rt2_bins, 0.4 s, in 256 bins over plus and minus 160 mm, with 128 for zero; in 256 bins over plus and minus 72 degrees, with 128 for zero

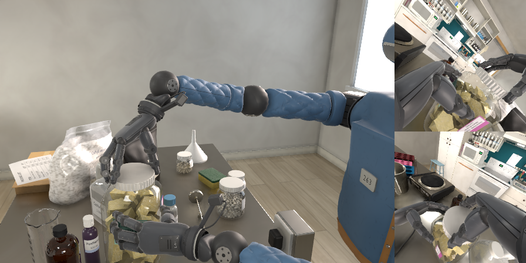R 737 -92 221, -6 28 -96, 95 30 2, 92, tips 15 -1 125, 29 105 124, 6 109 122, -18 103 122. L 733 -37 142, 27 -96 -12, -96 -26 -4, 94, tips 17 7 123, 28 -100 125, 6 -106 125, -17 -98 121. Camera 764 620 559, -22 -92 -32, -97 23 1

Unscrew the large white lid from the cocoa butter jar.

0 128 128 132 128 128 128 131 130 128 128 128 128 128 128 128 128 127 127 128 128 129 128 128 128 128 14 128 130 128 127 128 127 128 128 128 128 128 128
